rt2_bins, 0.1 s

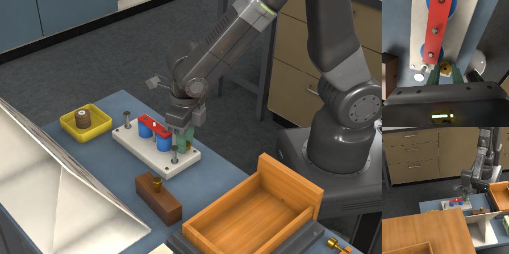R 429 -47 890, 0 0 -100, -61 -80 0, 25. Camera 586 826 1641, -15 -77 -62, -98 18 1

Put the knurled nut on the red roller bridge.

0 128 128 134 128 128 128 220
